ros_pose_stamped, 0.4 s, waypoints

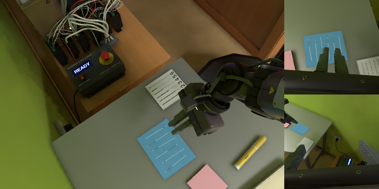R 403 -30 1211, 30 82 -49, 95 -21 22, 110. L 277 429 896, 50 33 -80, 56 -83 0, 12. Camera 258 608 1516, 18 -36 -91, -96 -25 -9
right_pose: {position: {x: 0.4028, y: -0.0299, z: 1.2114}, orientation: {x: -0.639, y: -0.581, z: -0.446, w: 0.235}}
right_gripper: {position: 0.1100}
left_pose: {position: {x: 0.2768, y: 0.4289, z: 0.8963}, orientation: {x: -0.907, y: -0.280, z: -0.302, w: 0.090}}
left_gripper: {position: 0.0116}

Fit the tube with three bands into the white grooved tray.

right_pose: {position: {x: 0.4037, y: -0.0304, z: 1.2112}, orientation: {x: -0.639, y: -0.581, z: -0.447, w: 0.235}}
left_pose: {position: {x: 0.2681, y: 0.4201, z: 0.8526}, orientation: {x: -0.887, y: -0.350, z: -0.279, w: 0.112}}
